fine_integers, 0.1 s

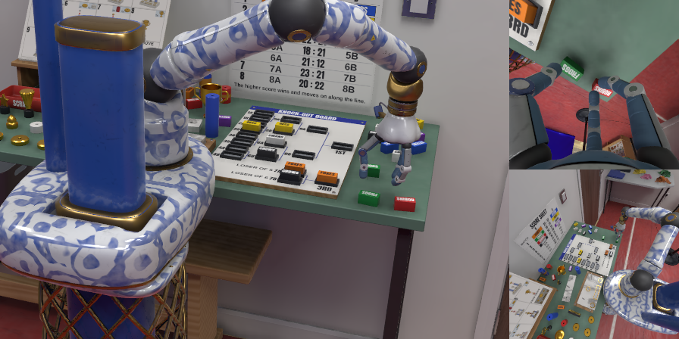R 237 -476 66, 0 1 -100, 10 -100 -1, 45, tips 0 -60 147, 14 8 147, -14 8 147. Base. Camera -1269 -551 764, 88 22 -43, 26 -96 4
23727,-47622,6570,-31269,-1552,-67,4516,0,-6017,14659,1380,790,14665,-1357,783,14668,0,0,0

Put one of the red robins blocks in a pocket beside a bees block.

22634,-52448,5644,-31311,-2240,-41,4521,0,-6032,14648,1359,827,14677,-1351,771,14670,11,10,0
